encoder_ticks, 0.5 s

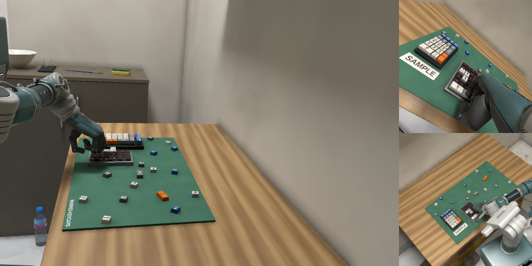R joints 73 48 -95 138 37 -82 84, 390 -55 31, -7 0 -100, 98 18 -7, 7, tips 18 30 106, 18 62 105, 6 44 74, -10 40 66, -21 39 59. Torso joints 649. Base. Camera 634 -1065 463, 8 95 -32, 99 -5 9
2878,2598,971,3620,2467,1120,3001,7,18,30,106,18,62,105,6,44,74,-10,40,66,-21,39,59,649,0,0,2048

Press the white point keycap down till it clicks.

2908,2617,1002,3603,2529,1125,2962,9,18,30,107,18,64,109,6,43,74,-10,41,65,-21,40,59,648,0,0,2048
